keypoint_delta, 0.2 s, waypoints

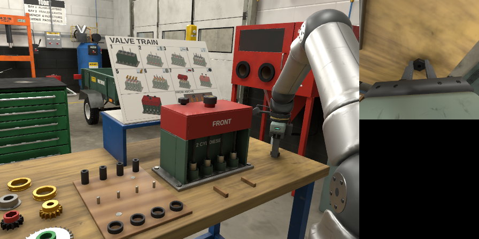R 363 357 913, 0 100 0, 42 0 91, 29. Base. Camera 366, 1 26 97, 100 -4 0

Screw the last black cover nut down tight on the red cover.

R499482499511499527487499475 B500500500
